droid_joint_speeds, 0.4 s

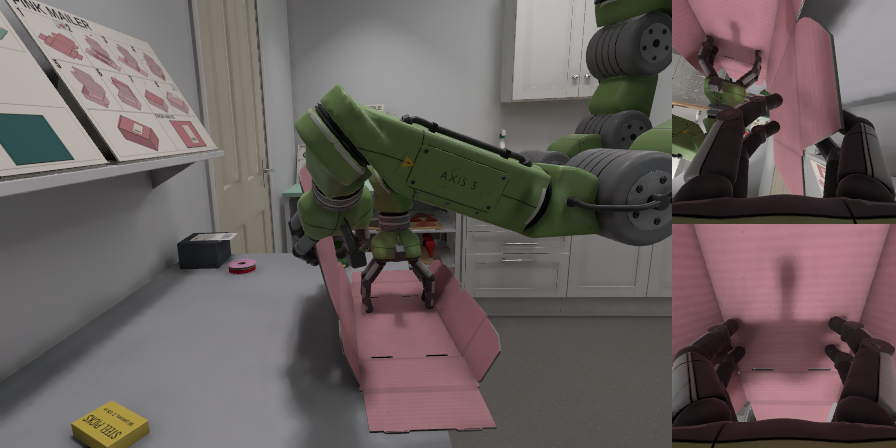R joints -15 8 47 45 46 -127 56, 544 -67 879, -3 0 -100, 100 8 -3, 100, tips 18 -58 146, 18 58 147, -18 59 147, -18 -58 147. L joints 12 32 22 56 100 -131 -106, 652 119 1051, 14 -76 -63, 94 30 -15, 23, tips 18 30 147, 18 -10 147, -18 -12 147, -18 26 147. Torso joints 762. Base. Camera 587 725 1215, 9 -97 -22, -100 -8 -4

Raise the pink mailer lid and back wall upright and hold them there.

[0.00, 0.00, 0.00, 0.00, 0.00, 0.00, 0.00, 0.20, 0.000, 0.000, 0.000, 0.000, -0.007, 0.001, 0.000, -0.003, -0.001, 0.000, 0.000, 0.000, -0.07, -0.20, 0.17, 0.17, 0.27, -0.36, -0.11, 0.89, 0.000, -0.013, -0.005, 0.000, 0.019, -0.010, 0.000, 0.020, -0.010, 0.000, -0.019, -0.006, 0.000, 0.000, 0.000, 0.000]
